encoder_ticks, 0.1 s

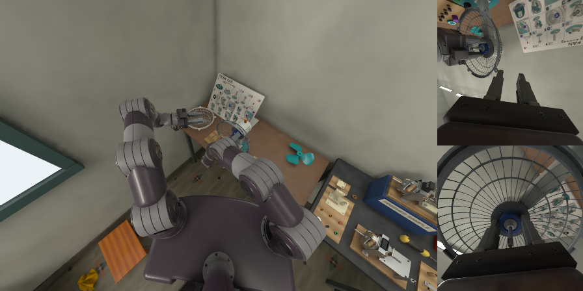R joints -44 68 32 62 81 -87 -74, 541 -25 215, 81 -58 0, 33 46 -83, 47. L joints 24 54 22 72 -97 -80 14, 574 183 306, 40 -89 -21, 89 32 32, 30. Torso joints 799. Base. Camera 14 11 902, 54 6 -84, 12 -99 0
1542,2817,2413,2752,2964,1060,1206,47,2325,2657,2293,2872,946,1136,2205,30,799,0,0,2048

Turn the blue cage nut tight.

1541,2804,2452,2713,2966,1060,1511,41,2325,2656,2294,2873,946,1136,2204,30,800,0,0,2048
